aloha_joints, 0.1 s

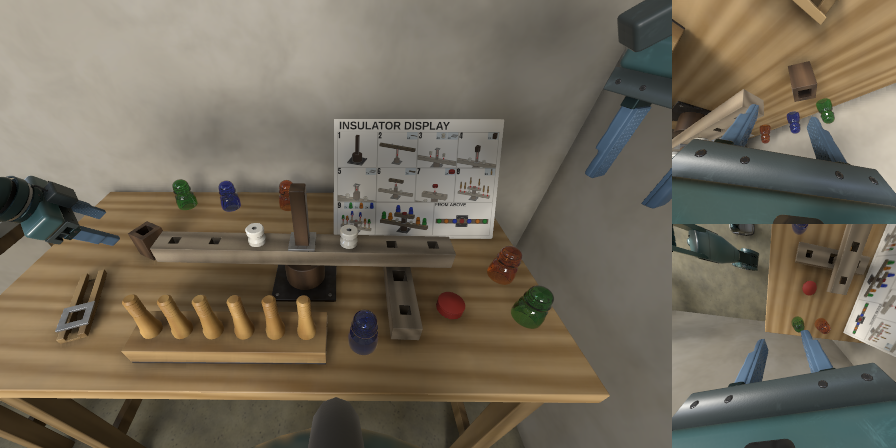R joints 127 63 -93 108 -64 111 -61, 371 -298 376, 1 1 -100, 94 35 1, 48. L joints 99 76 -109 83 110 -48 127, 549 455 162, 52 -27 -81, 72 65 24, 69. Torso joints 355. Base. Head 0 40. Camera 114 0 533, 76 0 -64, 0 -100 0
[1.729, 1.323, -1.894, 1.448, 1.914, -0.836, 2.218, 0.63, 2.209, 1.102, -1.629, 1.888, -1.123, 1.944, -1.062, 0.43, 0.355, 0.000, 0.000, 0.000, 0.000, 0.700]

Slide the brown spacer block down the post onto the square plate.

[1.645, 1.291, -1.881, 1.349, 2.041, -0.744, 2.265, 0.63, 2.208, 1.101, -1.629, 1.887, -1.123, 1.944, -1.063, 0.43, 0.355, 0.000, 0.000, 0.000, 0.003, 0.702]
